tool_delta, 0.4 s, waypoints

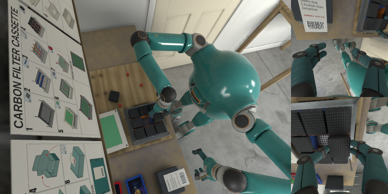R 175 919 307, -3 100 -7, 95 5 30, 49, tips 0 -33 145, 12 33 146, -12 33 147. L 332 818 55, -13 94 30, -28 -33 90, 67, tips 0 43 145, 12 -42 147, -12 -42 147. Base. Camera 1004, 10 91 41, 99 -11 0

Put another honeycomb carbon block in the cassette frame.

R498499508495504500486t500513497i500489498m500489498 L500500500500500500499t500500500i500500500m500500500
